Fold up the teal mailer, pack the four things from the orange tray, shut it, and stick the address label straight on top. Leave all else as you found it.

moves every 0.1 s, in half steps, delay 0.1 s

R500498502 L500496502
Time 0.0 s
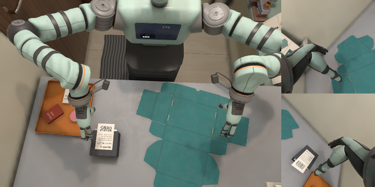C571 R454662278500600500495500400081t513490603i518589604m503590605e398632348 L567661281500600500505500600081t513510603i518411604m503410605e631643337

B498503500
B491511500
B483522500
L512496512 B476533499
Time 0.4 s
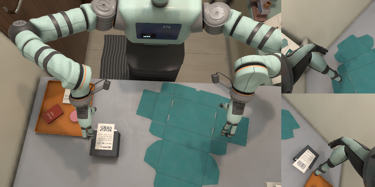C571 R457663280501600500495500400081t513490603i518589604m503590605e403631352 L570661283501600501505499600081t513510603i518411604m503410605e636642341

B470541499
B465545499
R504496503 B464547499
B465547499
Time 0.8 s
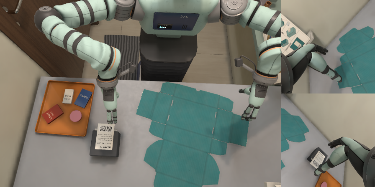C571 R480662296500600500495500400081t513490603i518589604m503590605e423631366 L593661299500600500505500600081t513510603i518411604m503410605e656642354

B467544500
B471538500
B478529499
B486519499
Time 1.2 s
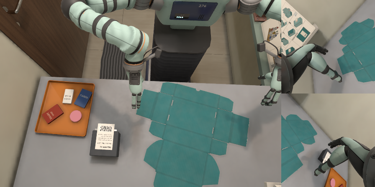C571 R498662308499600500495500400081t513490603i518589604m503590605e441632378 L611661310499600500505500600081t513510603i518411604m503410605e673643366

B494509500
hold
hold
hold
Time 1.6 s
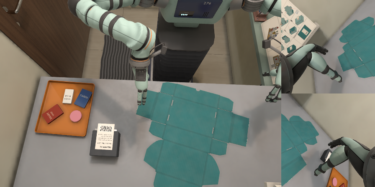C571 R498663308500600500495500400081t513490603i518589604m503590605e443632379 L611661310500600500505500600081t513510603i518411604m503410605e675643367

hold
hold
hold
hold
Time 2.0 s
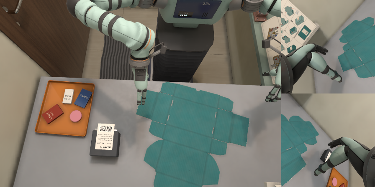C571 R499662309500600500495500400081t513490603i518589604m503590605e443631379 L612661312500600500505500600081t513510603i518411604m503410605e675643367

hold
hold
hold
R501488506e502492500 L501488506e499488504
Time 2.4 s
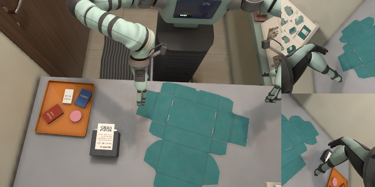C571 R498662309500600500495500400081t513490603i518589604m503590605e443632379 L611661311500600500505500600081t513510603i518411604m503410605e675643367

R501474506e504478503 L501474506e500468510
R501460506498500500500e505464505 L501460506498500500500e498452512
R499452506e507454507 L499452506e498444514
R499446504e509452506 L499446504e494444511
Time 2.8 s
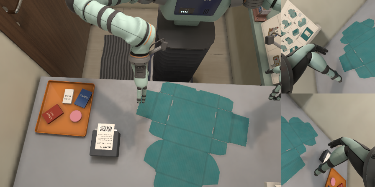C571 R499654309500600499495499400081t513490603i518589604m503590605e443624381 L611653312500600499505501600081t513510603i518411604m503410605e675632370

R500454502e508460501 L502456502e495456507
R500460500e508460501 L500460500e497458508
R500460500e508458503 L500458500e495456505
R500462502e506460503 L500462502e497460506
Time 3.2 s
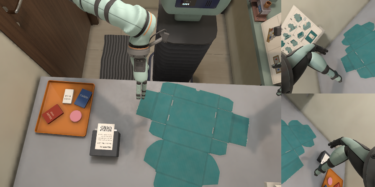C571 R498646309500600499495499400081t513490603i518589604m503590605e445616382 L612645312500600500505500600081t513510603i518411604m503410605e674624372

R502458502e506458503 L500458502e497456506
R502454502e508454501 L500454502e495452505
R500456502e508454503 L500456502e495454505
R500464502e506462501 L500462502e495460503
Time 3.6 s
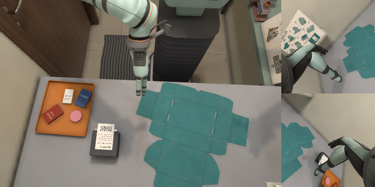C571 R499636309500600499495499400081t513490603i518589604m503590605e446607384 L612635312500600500505500600081t513510603i518411604m503410605e674614374

R500464500e506462501 L500464500e497462504
R500462500e506460501 L500462500e495460503
R500466500e504464501 L500466502e498462502
R500476502e502466498 L500474502e500464502
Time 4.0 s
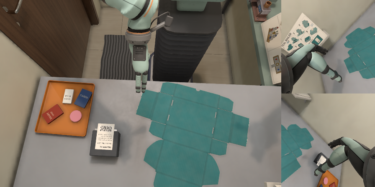C571 R499629309500600499495499400081t513490603i518589604m503590605e447597384 L612628311500600500505500600081t513510603i518411604m503410605e673604375

R500488502500500500500e502478498 Le500478502
hold
L500500502502500500500
L500494500
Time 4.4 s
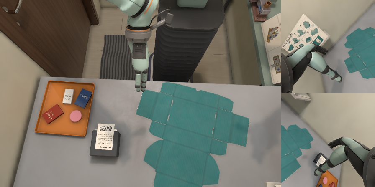C571 R499627309500600500495500400081t513490603i518589604m503590605e447593385 L611626311500600500505500600081t513510603i518411604m503410605e673599375

hold
R499494504
R503496505500500498500
R513502504502502490500
